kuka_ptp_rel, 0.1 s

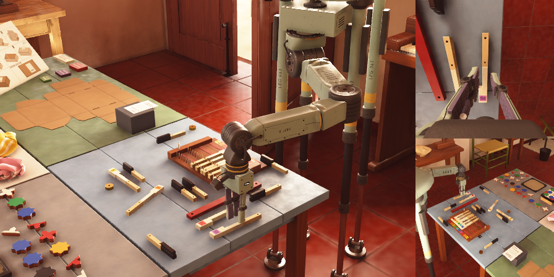R joints -47 89 92 84 91 88 -14, 807 52 46, 0 0 -100, 39 92 0, 24. Torso joints 598. Base. Camera 2043 743 999, -76 -48 -45, -52 85 -3

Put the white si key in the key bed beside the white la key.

PTP_REL {A1 -0.02, A2 -0.46, A3 0.39, A4 -0.11, A5 0.34, A6 -0.53, A7 0.28}
